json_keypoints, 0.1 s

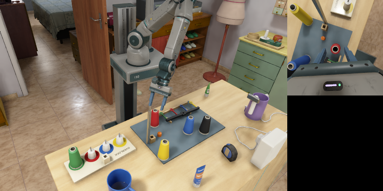R 450 -92 139, 20 -35 -92, -87 -49 0, 60. Base. Camera 1194 -601 839, -71 41 -58, 48 88 3
{"arm": {"points": [426.9, -50.7, 248.7, 485.5, -72.7, 138.7, 415.4, -112.0, 138.6]}, "base": [0.0, 0.0, 0.000]}

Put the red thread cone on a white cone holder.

{"arm": {"points": [426.3, -52.6, 228.7, 484.8, -74.4, 118.7, 414.7, -113.7, 118.5]}, "base": [-0.2, 0.0, 0.000]}
